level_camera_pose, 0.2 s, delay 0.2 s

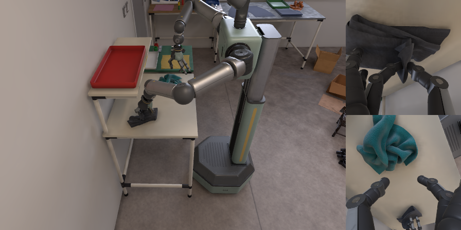R 3 863 1475, -9 100 0, 85 8 -52, 52, tips 0 -36 145, 23 102 130, 0 34 147, -23 101 131. L -230 977 1116, -35 89 29, -84 -16 -51, 0, tips 0 13 144, 23 -78 145, 0 -5 147, -23 -78 145. Base. Camera 1039, -2 67 74, 100 2 0
R501716619491600500585508448052t500500500i500500500m500500500r500500500 L442744529465589529416484449000t500500500i500500500m500500500r500500500 B500500500

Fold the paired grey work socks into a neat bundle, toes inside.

R501716619491600500585508448053m500501500r500503497 L440746528463588530417482448014t500513500i500481488m500484498r500481488
